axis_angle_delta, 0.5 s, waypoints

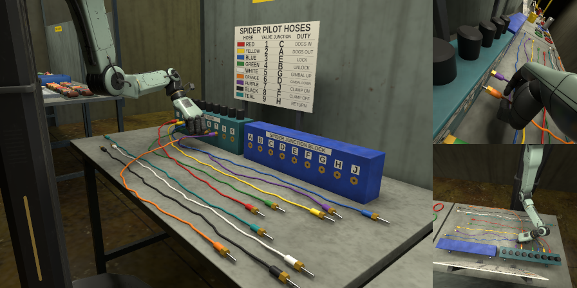R 484 170 54, 15 9 -98, 26 -97 -5, 2, tips 22 40 129, 24 70 131, 8 52 83, -13 49 74. Base. Camera 62 -1089 415, 36 89 -29, 93 -38 0

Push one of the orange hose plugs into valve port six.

position: -0.1 0.0 -0.3; rotation: 0.36 -0.93 0.03 0.4; gripper: 0.0; thumb: 0.0 0.7 0.0; index: 0.0 -0.1 0.0; middle: 0.0 0.1 0.6; ring: 0.0 -0.1 0.5
base: 0.0 0.0 0.0
